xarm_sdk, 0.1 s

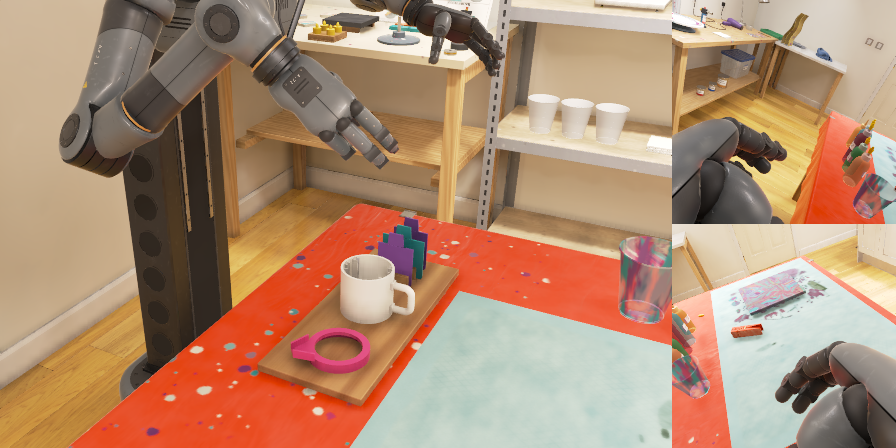R 500 -352 283, 28 67 -69, 79 -57 -24, 63, tips 17 5 124, 27 84 125, 6 86 125, -13 40 67. L 482 107 283, 47 -69 -56, -81 -58 4, 96, tips 17 13 122, 29 -106 123, 6 -107 125, -18 -107 121. Base. Camera 853 -1152 587, -40 80 -44, 89 45 1
right.set_servo_cartesian([499.9, -352.3, 282.9, -160.9, -43.4, 40.8])
right.set_gripper_position(562)
right.move_thumb(17.0, 5.0, 123.9)
right.move_index(26.9, 83.9, 124.7)
right.move_middle(5.6, 85.9, 124.6)
right.move_ring(-13.1, 40.4, 66.9)
left.set_servo_cartesian([481.5, 107.4, 282.6, 176.4, -56.0, -51.4])
left.set_gripper_position(850)
left.move_thumb(16.8, 12.6, 122.0)
left.move_index(29.1, -106.0, 123.5)
left.move_middle(5.6, -106.9, 124.6)
left.move_ring(-18.0, -107.0, 121.0)
base.move(0.0, 0.0, 0.0)

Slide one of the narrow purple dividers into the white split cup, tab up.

right.set_servo_cartesian([503.7, -336.9, 278.5, -165.4, -41.1, 51.8])
right.set_gripper_position(380)
right.move_thumb(17.0, 16.0, 123.9)
right.move_index(25.9, 71.8, 124.7)
right.move_middle(5.6, 74.0, 124.6)
right.move_ring(-12.9, 39.8, 67.7)
left.set_servo_cartesian([481.7, 107.3, 282.5, 176.4, -56.0, -51.4])
